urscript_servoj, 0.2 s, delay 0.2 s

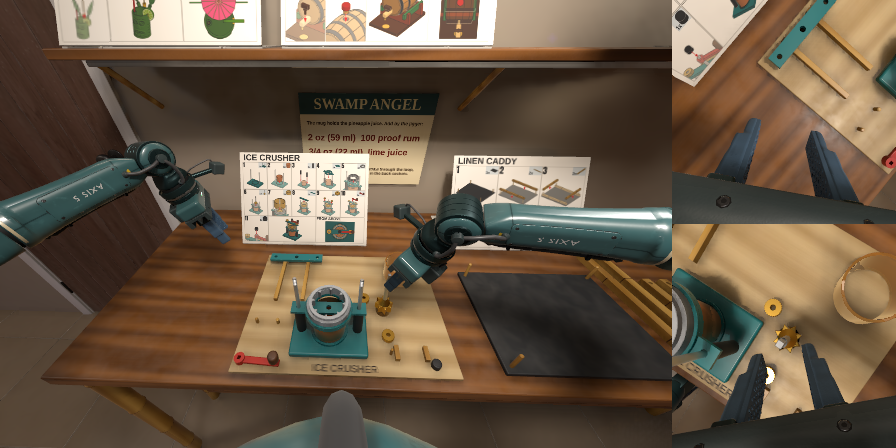R joints 93 47 -101 115 -101 63 27, 453 -121 148, 24 25 -94, 70 -71 -1, 34. L joints 78 52 -73 79 -86 81 -38, 562 287 184, 15 -30 -94, -89 -45 0, 44. Torso joints 409. Base. Camera 116 2 551, 80 2 -61, 2 -100 0
servoj([1.6177, 0.8135, -1.7645, 2.0157, -1.7638, 1.0923, 0.4738]) # right
rq_move(176) # right
servoj([1.3667, 0.9092, -1.2681, 1.3861, -1.5083, 1.4095, -0.6562]) # left
rq_move(153) # left
set_torso([0.409])
set_base([0.000, 0.000, 0.0000])

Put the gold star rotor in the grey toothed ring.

servoj([1.5890, 0.7904, -1.7744, 1.9878, -1.7922, 1.0720, 0.4776]) # right
servoj([1.3668, 0.9083, -1.2683, 1.3850, -1.5083, 1.4098, -0.6566]) # left
